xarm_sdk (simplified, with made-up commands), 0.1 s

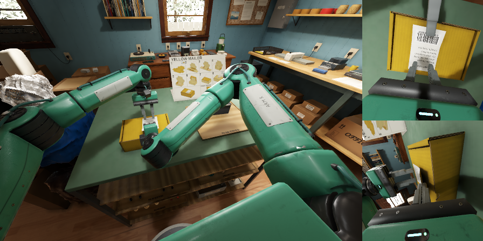R 546 -27 93, 92 2 -40, -40 5 -92, 0. L 637 -39 96, -21 3 -98, 10 100 1, 30. Base. Head -20 41. Camera 135 -29 488, 70 -26 -66, -34 -94 0
right.set_servo_cartesian([545.6, -27.3, 93.4, -113.5, 3.0, -89.8])
right.set_gripper_position(1)
left.set_servo_cartesian([637.4, -38.9, 96.1, 179.6, -12.1, 174.4])
left.set_gripper_position(231)
base.move(0.0, 0.0, 0.0)
head.move(-20.0, 41.2)

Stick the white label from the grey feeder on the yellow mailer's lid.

right.set_servo_cartesian([545.4, -27.1, 93.6, -113.6, 3.0, -89.8])
right.set_gripper_position(0)
left.set_servo_cartesian([635.5, -38.5, 86.6, 179.6, -12.1, 174.5])
base.move(0.0, 0.1, 0.0)
